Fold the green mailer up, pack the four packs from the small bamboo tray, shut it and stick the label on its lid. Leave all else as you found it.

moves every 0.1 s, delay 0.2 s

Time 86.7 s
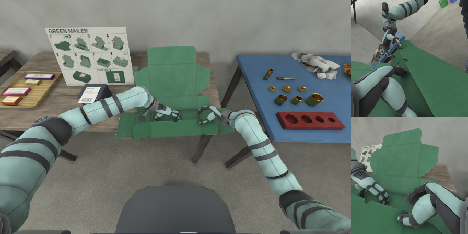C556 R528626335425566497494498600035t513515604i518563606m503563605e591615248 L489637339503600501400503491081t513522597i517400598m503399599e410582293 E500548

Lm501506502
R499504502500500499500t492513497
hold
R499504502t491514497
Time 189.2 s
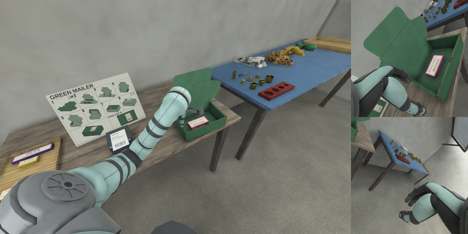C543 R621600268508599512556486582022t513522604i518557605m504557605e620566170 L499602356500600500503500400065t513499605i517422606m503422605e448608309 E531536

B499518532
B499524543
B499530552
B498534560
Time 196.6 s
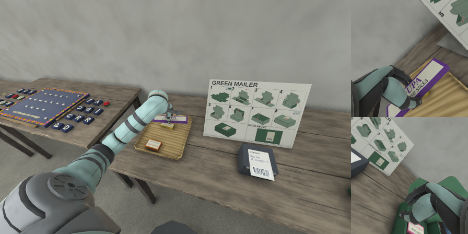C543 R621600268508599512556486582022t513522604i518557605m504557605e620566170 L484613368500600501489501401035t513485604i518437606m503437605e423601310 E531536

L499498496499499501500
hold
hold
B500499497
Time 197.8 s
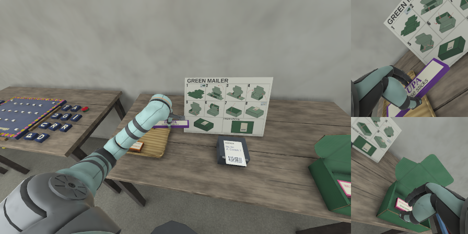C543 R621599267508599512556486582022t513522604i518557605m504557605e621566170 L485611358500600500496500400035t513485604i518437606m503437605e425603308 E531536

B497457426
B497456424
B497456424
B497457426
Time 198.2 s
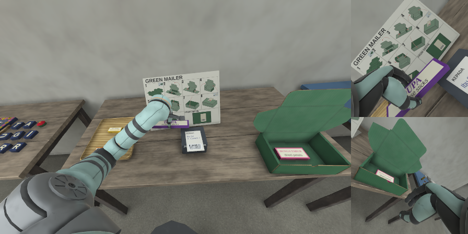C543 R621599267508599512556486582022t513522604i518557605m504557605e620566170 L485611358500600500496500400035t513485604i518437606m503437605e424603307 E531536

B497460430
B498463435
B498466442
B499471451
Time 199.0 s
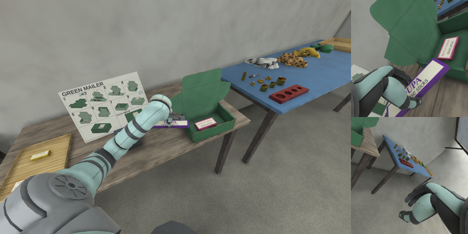C543 R620600268507599512556486582022t513522604i518557605m504557605e619566171 L484610359499600500496500400035t513485604i518437606m503437605e423603308 E531536

hold
hold
hold
hold
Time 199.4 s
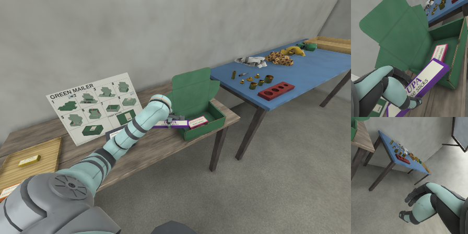C543 R620600268508599512556486582022t513522604i518557605m504557605e620567171 L484611359500600500496500400035t513485604i518437606m503437605e424603308 E531536

hold
L518498510500494500500
L536499521500488500500
L542499525500486500500
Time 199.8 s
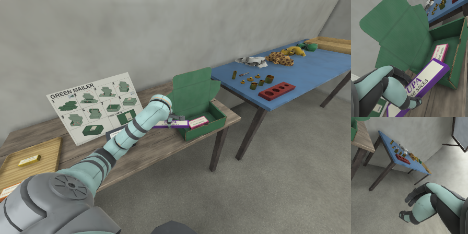C543 R621600268508599512556486582022t513522604i518557605m504557605e620567170 L485611359500600500496500400035t513485604i518437606m503437605e424603308 E531536

L543498524500486500500
L542498524501486500500
L541498524501486500500
L540501524501486499500
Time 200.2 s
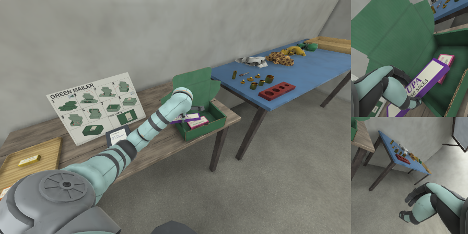C543 R621600268508599512556486582022t513522604i518557605m504557605e620566170 L502611369500600499515499401035t513485604i518437606m503437605e446601315 E531536

L537506523501486499500
L525518520501491500500
L511530515502496499500
L500531510e500497502
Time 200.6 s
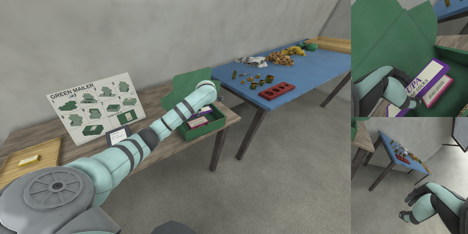C543 R621600268508599512556486582022t513522604i518557605m504557605e620566170 L520613380499600499536499407035t513485604i518437606m503437605e468591320 E531536

L496527506501500499500e498499501
L496522503e500501500
L498518501
L499514500
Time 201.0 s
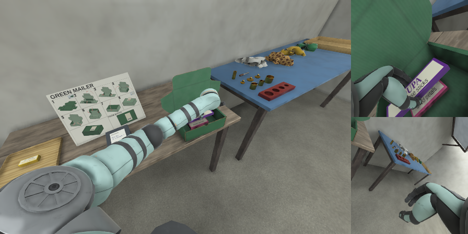C543 R621600268508599512556486582022t513522604i518557605m504557605e620567170 L523626385500600500540500408035t513485604i518437606m503437605e470588321 E531536

L499511499
L498506499
hold
hold
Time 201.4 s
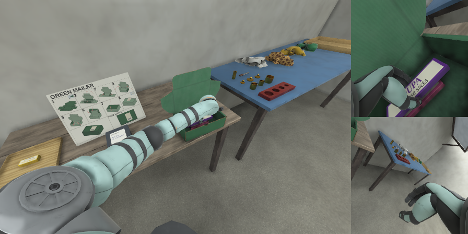C543 R621600268508599512556486582022t513522604i518557605m504557605e620566170 L523634385500600500539500408035t513485604i518437606m503437605e470590320 E531536

hold
hold
Lt500492499i500506499m501503500
Lt500497500i500502500m500501500
Lt500501500i500499500m500499500
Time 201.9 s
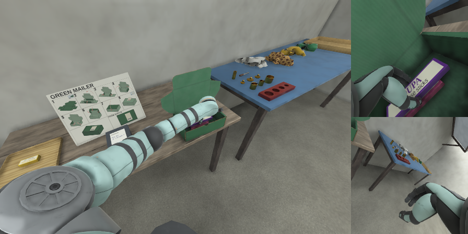C543 R621600268508599512556486582022t513522604i518557605m504557605e620566170 L523634385500600500539500408035t513485604i518437606m503437605e470590320 E531536

Lt500501500i500498500
Lt500501500i500498500m500498500
Lt500502500i500498500m500497500
Lt500506500i500494500m500494500
Lt500507500i500493500m500494500
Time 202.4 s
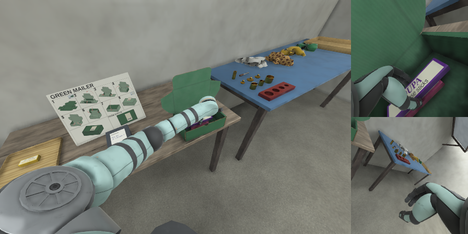C543 R621600268508599512556486582022t513522604i518557605m504557605e620566170 L523634385500600500540500408040t513487605i518435606m503435605e470590320 E531536

Lm500495500
hold
L499497499t500501500
L499492499
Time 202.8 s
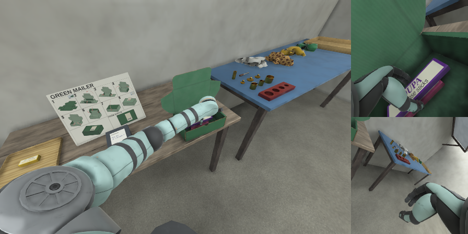C543 R621600268508599512556486582022t513522604i518557605m504557605e620566170 L523634385500600500540500408052t513493605i518428606m503429605e470590320 E531536

L499487499
L499483499
L499480499
L500474497
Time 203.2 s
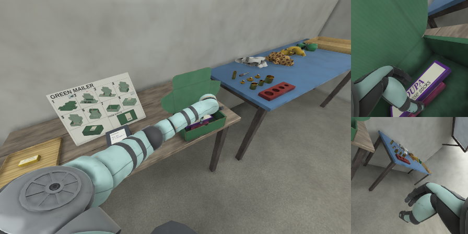C543 R621600268508599512556486582022t513522604i518557605m504557605e620566170 L523631385500600500540500408053t513494605i518428606m503428605e470590320 E531536

L500468494
L495462489500501500500
L487461484500504500500e490504501
L473471481500507501500e476513499
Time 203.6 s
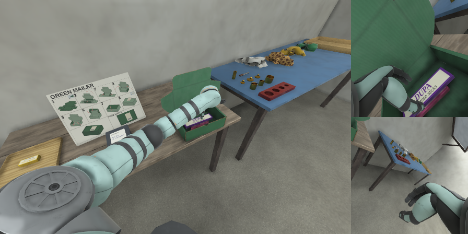C543 R621600268508599512556486582022t513522604i518557605m504557605e620566170 L523619383500600500539500408053t513494605i518428606m503428605e470588321 E531536

L461483479499509501500e466521495
L455488479499510500500
L454489479500511500500
L454489478499511501500
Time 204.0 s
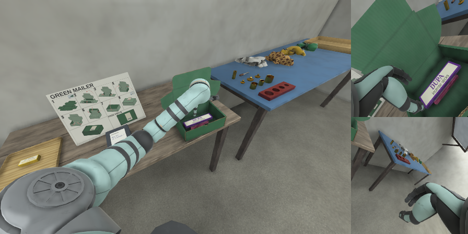C543 R620599267508599512556486582022t513522604i518557605m504557605e620566170 L510607375500600500528500404053t513494605i518428606m503428605e460594319 E531536

L454490478499511501500e462512487
L455490479499511501500e460508487
L454489479499511501500e453500490
L454490479499510500500e439487493
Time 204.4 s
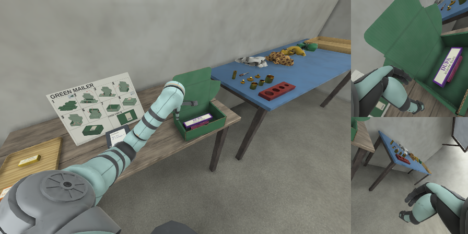C543 R621600268508599512556486582022t513522604i518557605m504557605e620566170 L491603366501600501512501401053t513494605i518428606m503428605e442603314 E531536

L458491480499510501500e436478492
L474493487499506501500e460482494
L491497495499502500500e487492498
hold
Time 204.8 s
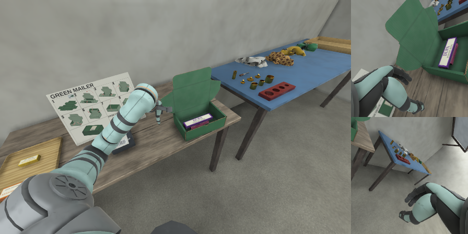C543 R621599268508599512556486582022t513522604i518557605m504557605e621566170 L473599358500600501497501400053t513494605i518428606m503428605e418598309 E531536

hold
hold
hold
hold
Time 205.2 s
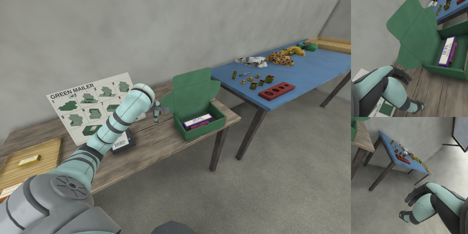C543 R621600268508599512556486582022t513522604i518557605m504557605e620567170 L472599357500600500496500400053t513494605i518428606m503428605e414597309 E531536

L498499499
hold
hold
hold
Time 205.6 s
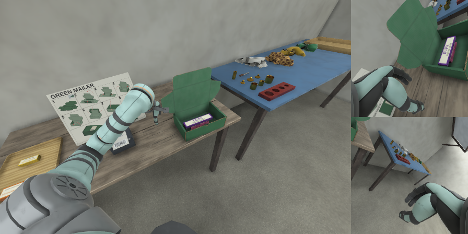C543 R621600268508599512556486582022t513522604i518557605m504557605e620567170 L472599357500600500496500400053t513494605i518428606m503428605e414597309 E531536

B498506507
B493516519
B488527532
B484537544
B480545554
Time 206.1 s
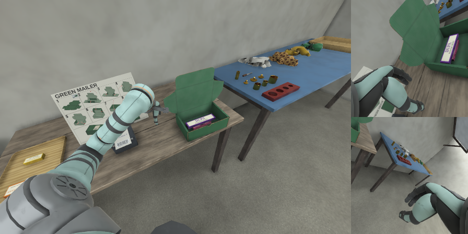C543 R620601268507599512556486582022t513522604i518557605m504557605e618567171 L471598357499600500496500400053t513494605i518428606m503428605e411597309 E531536

B476551562
B474555567
B473557569
B473556568
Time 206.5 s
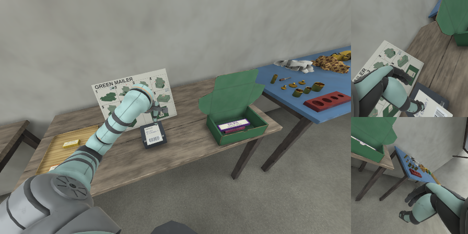C543 R620600268508599512556486582022t513522604i518557605m504557605e620566170 L471599357500600500496500400053t513494605i518428606m503428605e413597307 E531536

B475553565
B478548559
B481541550
B485533539
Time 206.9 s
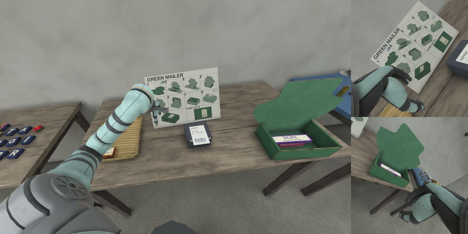C543 R621599267508599512556486582022t513522604i518557605m504557605e621566170 L472599357500600500496500400053t513494605i518428606m503428605e415597308 E531536

B490523527
B495511514
hold
hold
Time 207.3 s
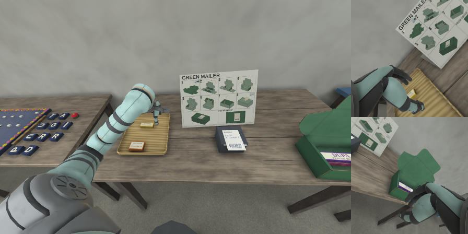C543 R622599267508599511556486582022t513522604i518557605m504557605e622567170 L473599357500600500496500400053t513494605i518428606m503428605e416597308 E531536

hold
hold
L496499499
hold
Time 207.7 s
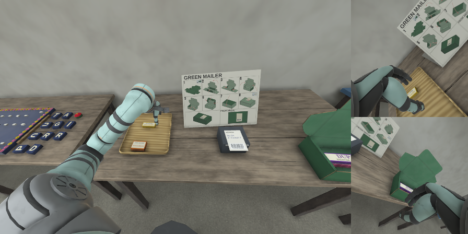C543 R621600268507599512556486582022t513522604i518557605m504557605e620567171 L472599357500600500496500400053t513494605i518428606m503428605e414597309 E531536

hold
hold
L489508512500501500500
L478518526500502500500
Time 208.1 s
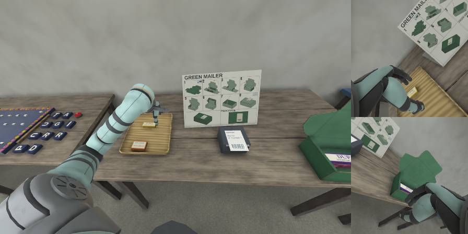C543 R621600268508599512556486582022t513522604i518557605m504557605e621567170 L472599357500600500496500400053t513494605i518428606m503428605e414597308 E531536

L473522531500503500500
L473522531501503500500
L473522530501503500500
L474522530501503500500
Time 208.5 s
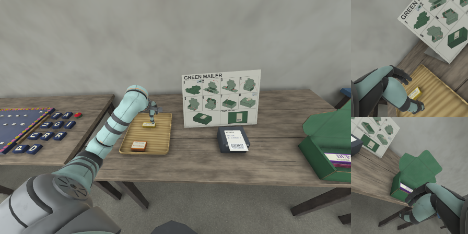C543 R621600268508599512556486582022t513522604i518557605m504557605e620567170 L464606366500600499493499400053t513494605i518428606m503428605e413601304 E531536

L474521530501503500500
L475520528
L484512517501501501500
L494503505
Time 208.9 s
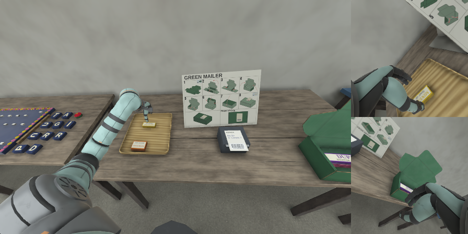C543 R621600268508599512556486582022t513522604i518557605m504557605e620567170 L453616380500600499488499401053t513494605i518428606m503428605e410601302 E531536

hold
L500498499
L500501499
L500514499
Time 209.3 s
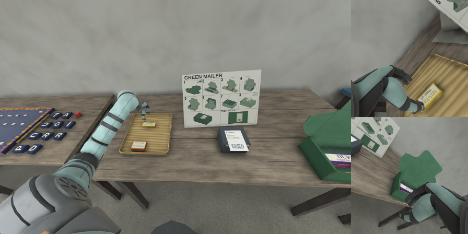C543 R621600268508599512556486582022t513522604i518557605m504557605e620567170 L449619385499600500487500401053t513494605i518428606m503428605e410601302 E531536

L499526499
L499527500
L499522500
L500517499
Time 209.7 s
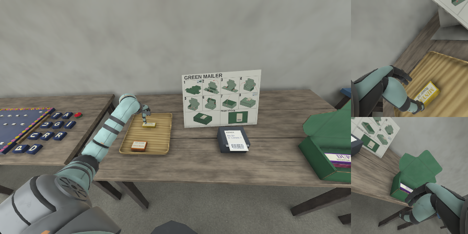C543 R621600268508599512556486582022t513522604i518557605m504557605e620567170 L449626385500600500487500401053t513494605i518428606m503428605e411603300 E531536

L500514499
L500512499
L499510499
L499505499
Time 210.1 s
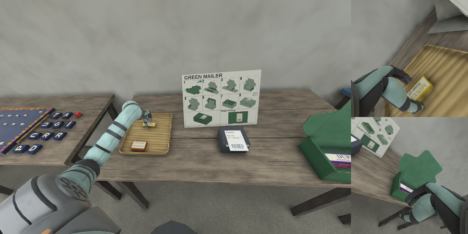C543 R621600268508599512556486582022t513522604i518557605m504557605e620567170 L449635385500600500487500401053t513494605i518428606m503428605e412605298 E531536

L500501499
L500499499
hold
hold
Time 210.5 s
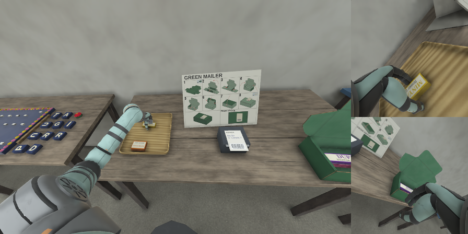C543 R621600268508599512556486582022t513522604i518557605m504557605e620567170 L449638385499600500487500401053t513494605i518428606m503428605e412606297 E531536

hold
hold
L500498500
hold
L500498499
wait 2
Lt500496500i500504500m500505500
hold
Lt500496500m500505500
Lt500496500i500504500m500505500
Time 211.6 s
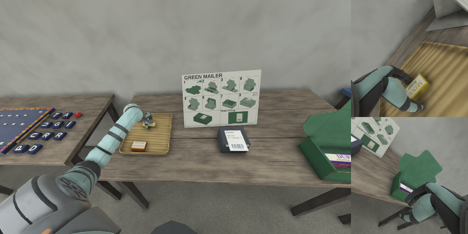C543 R621600268508599512556486582022t513522604i518557605m504557605e620567170 L449638385499600500487500401050t513492605i518430606m503430605e412606297 E531536

Lt500496500i500505500m500505500
Lt500496500m500505500
Lt500496500i500506500m500505500
Lt500496500i500506500m500505500
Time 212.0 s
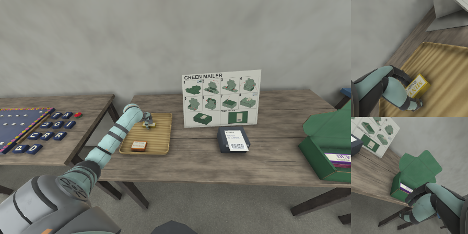C543 R621600268508599512556486582022t513522604i518557605m504557605e620567170 L449638385499600500487500401040t513488605i518435606m503436605e412606297 E531536

Lt500495500i500506500m500505500
Lt500495500i500507500m500505500
Lt500499500i500507500m500506500
Lt500497499i500503499m500501499
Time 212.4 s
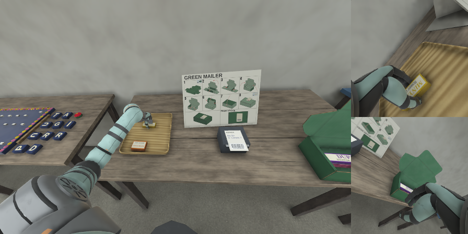C543 R621600268508599512556486582022t513522604i518557605m504557605e620567170 L449638385499600500487500401030t513484605i518441606m503441606e412606297 E531536

Lt500492498i500504498m500501499
Lt501486497i500505498m500501499
L500495499i500506498m500503499
L500489499i500508498m500504499
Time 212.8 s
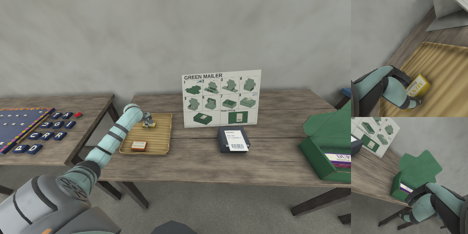C543 R621600268508599512556486582022t513522604i518557605m504557605e620567170 L449638385499600500487500401029t513484605i518443606m503443605e412606297 E531536

L499483499
L499480499
L502475499
L505467498
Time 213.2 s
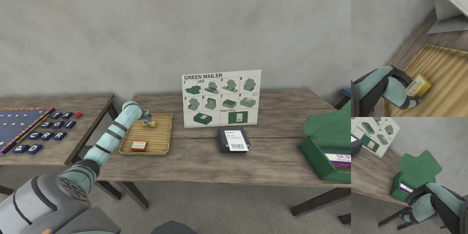C543 R621600268508599512556486582022t513522604i518557605m504557605e620567170 L449633385499600500487500401027t513483604i518443605m503442605e412605298 E531536

L515467495500496500500
L531473491500491500500
L542480488500488500500
L548486487500486500500e543511513
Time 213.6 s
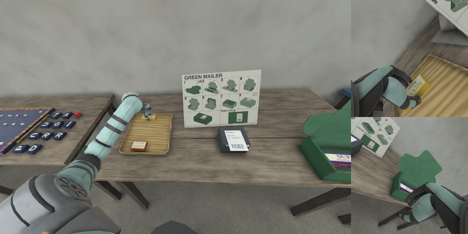C543 R621600268508599512556486582022t513522604i518557605m504557605e621567170 L452622384500600500490500401027t513483604i518443605m503443605e412602302 E531536

L550490487500486500500
L549491486500487500500
L549491486500487500500
L549491486500487500500
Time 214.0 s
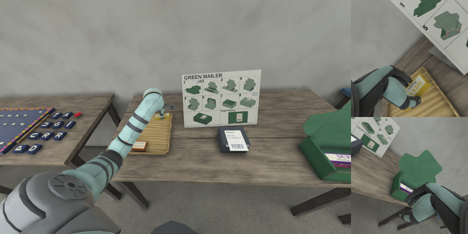C543 R621600268508599512556486582022t513522604i518557605m504557605e620567170 L475615378499600500512500401027t513483604i518443605m503443605e430606307 E531536

L549491486500487500500
L549491486500486500500e558495496
L537493489500490500500
L516496494500496500500
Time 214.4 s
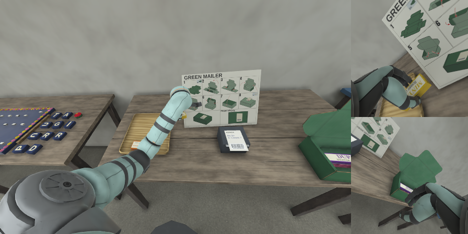C543 R621600268508599512556486582022t513522604i518557605m504557605e620567170 L498612372500600500533500405027t513483604i518443605m503443605e456608308 E531536

L502498498
L497499500500500499500
L498499500
B500497498
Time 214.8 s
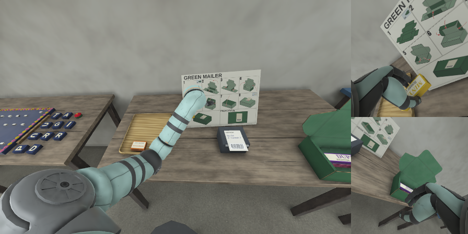C543 R621600268508599512556486582022t513522604i518557605m504557605e620567170 L505611370499600500539500408027t513483604i518443605m503443605e467607306 E531536

B501488491
B502476481
B502465471
B502455463
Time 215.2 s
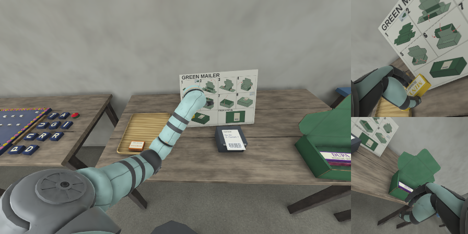C543 R621599267508599511556486582022t513522604i518557605m504557605e621567171 L506611370501600500539499408027t513483604i518443605m503443605e467607306 E531536

B502446456
B502441452
B503439450
B503439450
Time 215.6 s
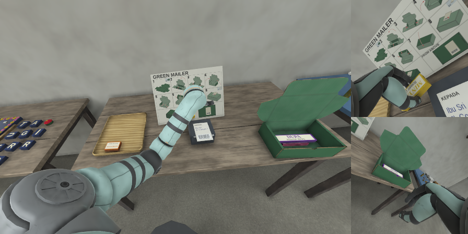C543 R621600267508599512556486582022t513522604i518557605m504557605e618566173 L505611370500600500539500408027t513483604i518443605m503443605e463607307 E531536

Lt502489498i499508498m501505498 B502441453
B502447457
B502455463
B502465471
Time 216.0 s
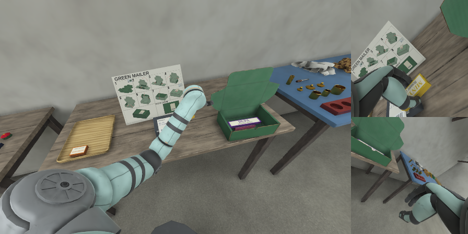C543 R620600268507599512556486582022t513522604i518557605m504557605e617566174 L505611370500600500539500408027t513483604i518443605m503443605e462607307 E531536

B501476481
B501488490
B506497492
B519499484
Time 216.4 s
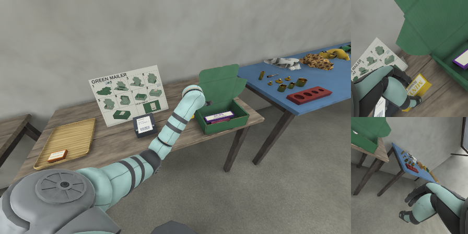C543 R619600268507599512556486582022t513522604i518557605m504557605e618567172 L504611371499600500539500408027t514483604i518443605m504443605e464607308 E531536

B533496471
Lt500488498m500504499 B543494462
L507501502 B545493460
B540494465
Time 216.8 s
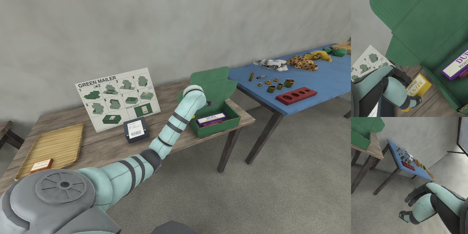C543 R622599268508599512556485582022t513522604i518557605m504557605e622567172 L506611371501600500539500408027t514483604i518443605m504443605e466607306 E531536

B529496475
B513498488
hold
hold
